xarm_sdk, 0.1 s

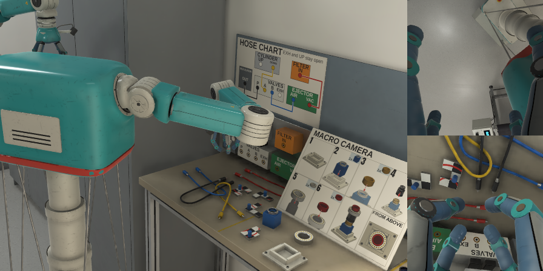R 341 -441 169, 16 -6 -99, 90 43 12, 34, tips 0 -24 123, 23 0 123, 0 23 123, -23 0 123. L 239 179 428, 0 0 -100, 0 -100 0, 126, tips 0 73 123, 73 0 123, 0 -73 123, -73 0 123. Camera -1182 -842 835, 89 28 -37, 32 -95 3
right.set_servo_cartesian([341.3, -440.5, 169.5, 173.1, 7.1, 114.7])
right.set_gripper_position(229)
right.move_thumb(0.0, -24.0, 123.1)
right.move_index(23.3, 0.0, 123.2)
right.move_middle(0.0, 23.4, 123.2)
right.move_ring(-23.4, 0.0, 123.2)
left.set_servo_cartesian([238.9, 178.7, 428.0, 179.7, -0.3, 0.1])
left.set_gripper_position(850)
left.move_thumb(0.0, 72.7, 123.1)
left.move_index(72.8, 0.0, 123.1)
left.move_middle(0.0, -72.8, 123.1)
left.move_ring(-72.8, 0.0, 123.1)

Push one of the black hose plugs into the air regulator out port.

right.set_servo_cartesian([358.0, -425.5, 117.8, 172.9, 6.9, 110.6])
right.set_gripper_position(231)
right.move_thumb(0.0, -23.5, 123.7)
right.move_index(23.4, 0.0, 123.5)
right.move_middle(0.0, 23.4, 123.5)
right.move_ring(-23.4, 0.0, 123.5)
left.set_servo_cartesian([239.2, 178.7, 427.9, 179.7, -0.2, 0.0])
